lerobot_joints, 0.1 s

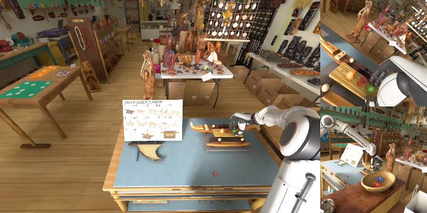R joints 12 35 88 32 37 -76, 762 -54 127, 0 0 -100, 92 40 0, 37, tips 21 36 177, 34 94 178, 9 94 178, -14 57 87, -31 56 79. Torso joints 565. Base. Camera 22 189 804, 72 30 -62, 38 -92 0
{"j1.pos": 12.1, "j2.pos": 35.0, "j3.pos": 88.5, "j4.pos": 32.1, "j5.pos": 36.8, "j6.pos": -76.1, "grip.pos": 27, "thumb_x.pos": 21.1, "thumb_y.pos": 35.9, "thumb_z.pos": 176.9, "index_x.pos": 34.0, "index_y.pos": 94.0, "index_z.pos": 178.4, "middle_x.pos": 9.2, "middle_y.pos": 94.1, "middle_z.pos": 178.5, "ring_x.pos": -14.1, "ring_y.pos": 57.1, "ring_z.pos": 87.2, "little_x.pos": -30.9, "little_y.pos": 56.0, "little_z.pos": 78.9, "t1.pos": 565.1, "forward.pos": 0.0, "left.pos": 0.0, "turn_left.pos": 0.0}

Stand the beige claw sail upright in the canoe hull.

{"j1.pos": 12.2, "j2.pos": 33.8, "j3.pos": 87.9, "j4.pos": 30.0, "j5.pos": 38.3, "j6.pos": -74.4, "grip.pos": 25, "thumb_x.pos": 21.0, "thumb_y.pos": 38.9, "thumb_z.pos": 176.9, "index_x.pos": 33.2, "index_y.pos": 94.2, "index_z.pos": 178.4, "middle_x.pos": 9.2, "middle_y.pos": 94.3, "middle_z.pos": 178.5, "ring_x.pos": -14.4, "ring_y.pos": 56.0, "ring_z.pos": 91.3, "little_x.pos": -29.9, "little_y.pos": 55.4, "little_z.pos": 83.8, "t1.pos": 565.1, "forward.pos": 0.1, "left.pos": -0.2, "turn_left.pos": 0.0}
